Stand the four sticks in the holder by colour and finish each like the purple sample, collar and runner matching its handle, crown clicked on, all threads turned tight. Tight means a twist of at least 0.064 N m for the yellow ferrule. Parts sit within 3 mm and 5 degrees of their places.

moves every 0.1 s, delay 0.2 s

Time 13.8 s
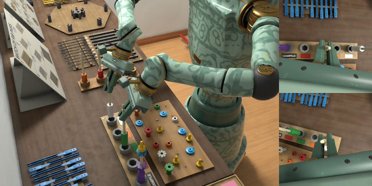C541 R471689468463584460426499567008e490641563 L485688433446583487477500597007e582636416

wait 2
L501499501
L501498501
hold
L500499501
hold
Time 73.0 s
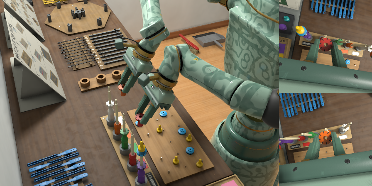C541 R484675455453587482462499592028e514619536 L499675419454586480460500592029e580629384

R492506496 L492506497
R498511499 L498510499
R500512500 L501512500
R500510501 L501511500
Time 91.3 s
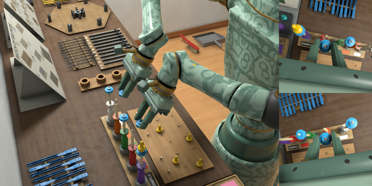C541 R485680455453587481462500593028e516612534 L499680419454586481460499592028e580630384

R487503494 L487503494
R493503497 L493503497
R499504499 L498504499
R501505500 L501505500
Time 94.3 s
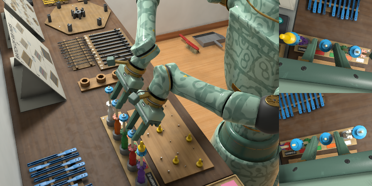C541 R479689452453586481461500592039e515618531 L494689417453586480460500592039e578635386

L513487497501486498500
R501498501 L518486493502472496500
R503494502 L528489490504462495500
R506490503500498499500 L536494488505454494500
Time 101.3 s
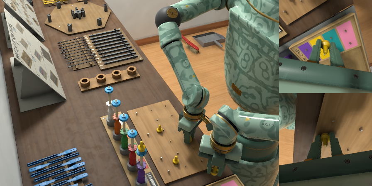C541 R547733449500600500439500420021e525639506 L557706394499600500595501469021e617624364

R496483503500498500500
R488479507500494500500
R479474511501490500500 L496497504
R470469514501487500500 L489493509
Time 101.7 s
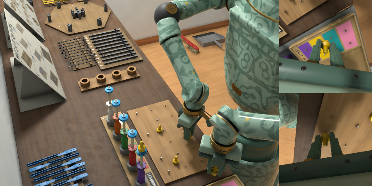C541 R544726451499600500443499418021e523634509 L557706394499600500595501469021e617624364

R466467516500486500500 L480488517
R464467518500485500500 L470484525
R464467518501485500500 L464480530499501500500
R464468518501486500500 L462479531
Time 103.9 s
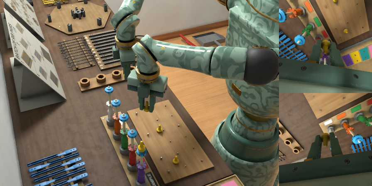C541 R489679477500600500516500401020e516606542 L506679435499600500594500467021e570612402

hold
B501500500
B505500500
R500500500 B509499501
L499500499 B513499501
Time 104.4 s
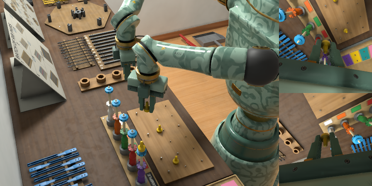C541 R489679477500600500516500401020e515606541 L506679434499600500594501467021e569612402

B515499501
B515499501
B513499501
B510499501
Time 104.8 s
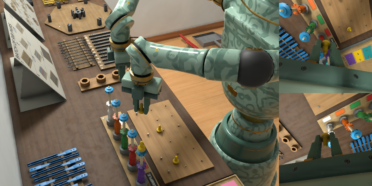C541 R483680475500600501517501401020e509606539 L500679432499600500595500468021e563612400

hold
hold
hold
hold
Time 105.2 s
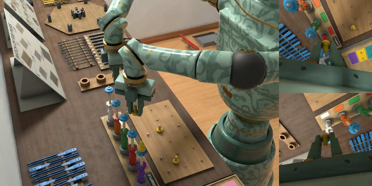C541 R480680473500600501517501401020e507606538 L497679431500600500595500468021e561612399

hold
hold
hold
R494502498500499500500 L492503504
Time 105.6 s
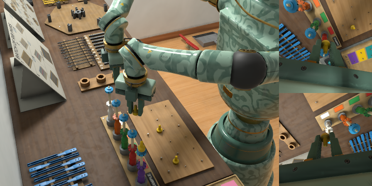C541 R480679473500600500517501401020e507606538 L497679431499600500595500468021e561612399

R487506495500497500500 L482507508
R485509493500496500500 L477509510500499500500
R486507494500497501500 L479507510
R492503496500498501500 L488504506
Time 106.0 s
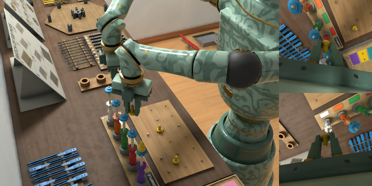C541 R477681472501600501520501402020e506610534 L492681433500600500595500468021e557616406

hold
hold
hold
hold
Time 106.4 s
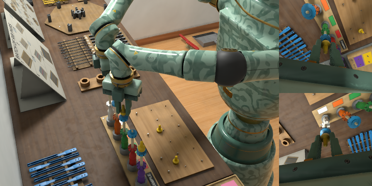C541 R474683470500600501522501403020e506611532 L487683435500600500595500469021e555618409

hold
L501499501
R500499501
L500499501
L500500501
R501499500
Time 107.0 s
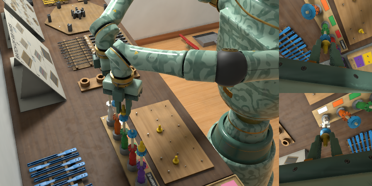C541 R473683471500600501522501402020e506611532 L487683435500600500595500469021e555618409

hold
hold
R500501500 L501501500
R500504500 L500504500
R501507500 L500507500
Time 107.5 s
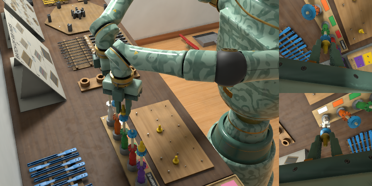C541 R473683470500600501522501402020e506611532 L487683435500600500595500469021e555619409

R501506500 L501506501
hold
L501502500
hold
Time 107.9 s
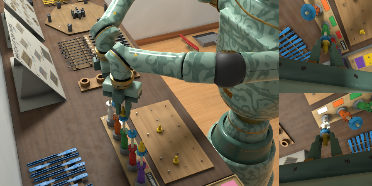C541 R473685470500600501522501403021e506612532 L487685435499600500595501469021e554620409

hold
hold
R500501500500524500500 L500502500500524500500
R500501500500548500500 L500502500500548500500
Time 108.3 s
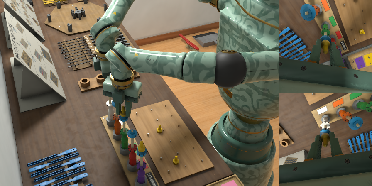C541 R473685470500600501522501403020e506612532 L487685435499600500595501469021e554620409

R500500500500556500500 L501502500500556500500
R500500501500557500500 L501502502500557500500
R500500500500556500500 L500502501500557500500e500510498
R500500500500556500500 L500502501500557500500
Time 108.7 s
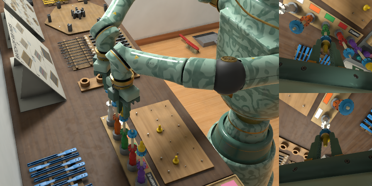C541 R473685470500600500446500416021e506612532 L487685435499600500545500411021e554625407

R500500500500555500500 L500502501500556500500
R500501501500557500500 L501501502500558500500
R500501500501557500500 L501501502499557501500
R501500501501555500500 L500501501500556501500
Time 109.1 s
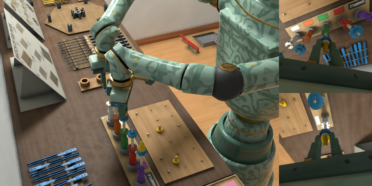C541 R473685470500600500401500486021e506612532 L487685435500600500461500408021e554629407

R501500501500556500500e501497499 L500501501500557500500
R500500500500556500500 L500501500500557500500
R500500500500556500500 L500501500500557501500e500508500
R501500500500555500500 L500501500500556501500
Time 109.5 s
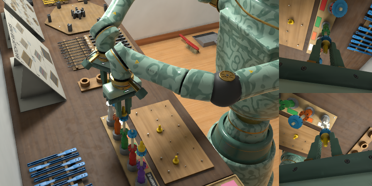C541 R473685470500600500425500566021e506612532 L487685435500600500405500470021e554635407

R501500500500556500500 L500501501500557501500
R500500500500556500500 L500501501500556500500
R500500500500555500500 L500501500500556500500
R500500501500555500500 L500500501500557501500
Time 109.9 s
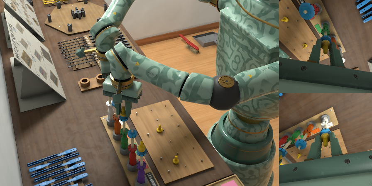C541 R473685470500600500501500600020e506611532 L488685435500600500414500552021e554638408

R500500500500556500500 L500500501500557501500
R500500500500557500500 L500500501500557501500
R501500501500555500500 L500500501500556501500
R501500501500556500500 L500500501500556501500
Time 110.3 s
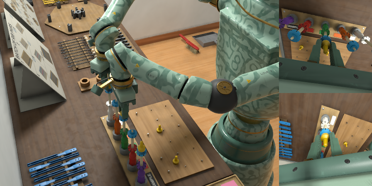C541 R473685470500600500577499564020e506611531 L488686435500600500484500599021e554642409

R500500500500556500500e502496496 L500500501500556500500
R500500500501552500500 L500500500500552500500
R500500500501532500500 L500500500500531500500e501502501
L500500501500510500500
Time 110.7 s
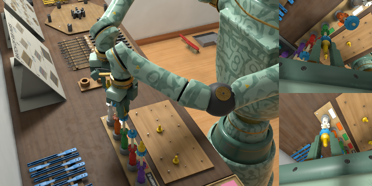C541 R473685470500600501599500486021e507610531 L487686435500600499563501577021e554647410

R501500501
R501500501500500501500 L500500500500500501500
hold
hold
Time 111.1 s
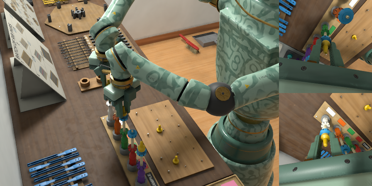C541 R474685470500600500597500477020e507609531 L487686435500600499570501571021e554646411

R500500500500477500510 L500500500500477500510
R500500500500453500500 L501500500500453500500
R500499500500445500500 L501500500500445500500
R500499500500446500500 L500499500500446500500
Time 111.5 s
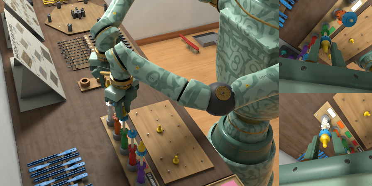C541 R473686470500600500599500512030e507610531 L487686435500600500541500591031e554645410

R501499501500446500500 L500499500500445500500
R501500501500445500500 L501499500500445500500
R500500500500445501500 L501500501500445500500
R500499500500445501500 L501499501500445501500
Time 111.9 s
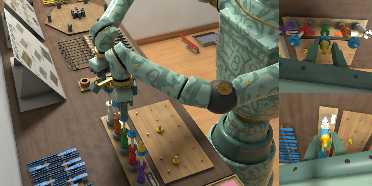C541 R473685471501600500557499582030e506611531 L487686435500600500459500591031e554641409

R501499500500446500500 L501499500500446500500
R501500500500446500500 L501499500501446500500
R500500500500446500500 L500500500500446500500
R501499500500445500500 L500500500500445500500
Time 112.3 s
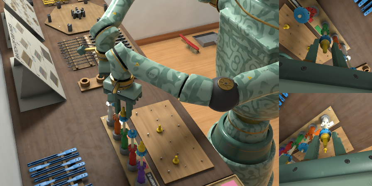C541 R473686470500600501477500597030e506612532 L487686435499600500405499530031e554638407

R501499500500446500500 L501499500500446500500
R501499500500446500500 L501499500501446500500e501487498
R500499500500446500500 L501499500501446500500
R500500501500445500500 L501499500500445500500
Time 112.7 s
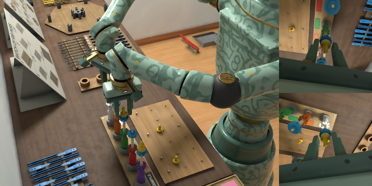C541 R473685470500600501412500547030e506612532 L487686435499600500414499448031e554633407

R501500501500446500500 L501500500500446499500
R501500500500446500500 L500499500500445500500
R501499500500446500500 L501499500500446500500
R501499500500446500500 L501500500501446500500
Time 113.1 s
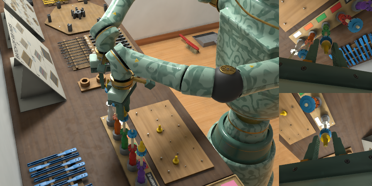C541 R473686470500600501406500465030e506613532 L487686435499600500483499401031e554628407

R502500499500445500500 L500499499500444500500
R500500500500445500500 L501499500500445499500e500486505
R500499501500445500500e501497499 L501499500500445500500
R500499500500450500500 L501499500500450500500
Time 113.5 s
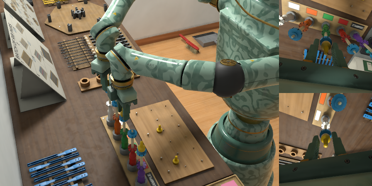C541 R473686470500600500464500407030e506613533 L487686435500600499563500422031e554623408

R501499500500469500500 L501499500500469500500
hold
hold
hold
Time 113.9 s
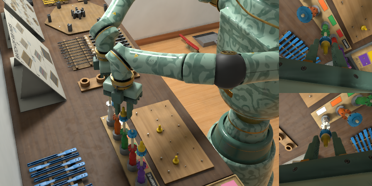C541 R473686470500600500511500401030e506612532 L487686435500600499592500460031e554620409

R501499500500525500484 L501500501500525500484
R501499500500549500500 L501500501500550500500
R501500500500557500500 L500499500500557500500
R500500500500559500500 L500499501500559501500
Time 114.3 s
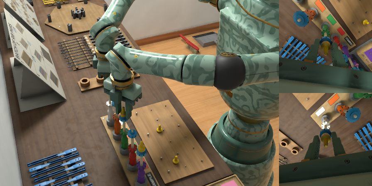C541 R473685470500600500475500403021e506612533 L487686435500600500571500430021e554623408

R500499500500558500500 L500499500500558501500
R500499500500558500500 L500499501500557500494
R501499500500558500500 L500500501500557500500e500508499
R501500501501559500500 L501499502499559501500
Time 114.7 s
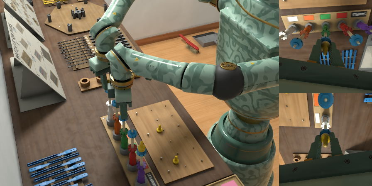C541 R473685470500600500409500459021e506612533 L487686435500600501490501400021e554629407

R501500501500557500500 L501499500500558500500
R500499501500558500500e501497497 L500499501500558500500
R500499500500558500500 L500499501500558501500
R501499500500558500500 L501499501500558501500
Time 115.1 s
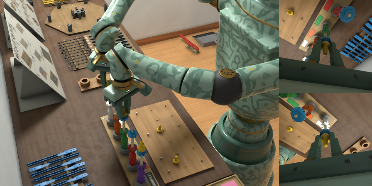C541 R473685470500600500411500547021e506612532 L487686435500600500415500447021e554633407

R501499500500558501500 L501500500500558500500
R501499500500557501500 L500500500500557500500
R500499501500558500500 L500500501500558501500
R500499501500558500500 L500499501500557501500
